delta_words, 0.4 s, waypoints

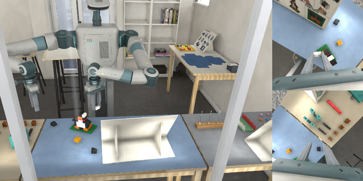R -601 740 1193, 0 100 1, -64 -1 77, 52. L -233 760 1249, 0 100 0, -68 0 -73, 31. Base. Camera 934, 1 45 89, 100 -3 0

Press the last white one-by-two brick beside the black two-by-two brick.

R right 0 L left 110 down 6 near 3 ccw 17 close 11 B500500500
